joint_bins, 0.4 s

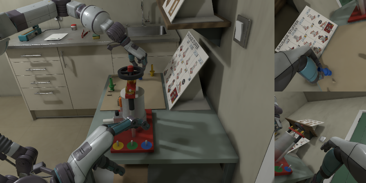R joints 91 74 -74 100 30 17 44, 817 -342 1013, 66 46 -59, 42 42 80, 119, tips 21 -14 152, 30 130 154, 6 130 154. L joints 138 59 -122 100 65 -43 28, 824 366 931, 11 25 -96, -92 39 0, 3, tips 21 -40 152, 24 -73 154, 9 -54 82. Torso joints 407. Base. Camera 875 -734 1419, -6 86 -51, 100 4 -6

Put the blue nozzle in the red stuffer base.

128 128 128 128 128 128 128 255 128 128 128 128 128 128 128 128 128 138 115 135 134 132 109 142 0 128 128 128 128 128 128 128 126 126 128 128 128 128
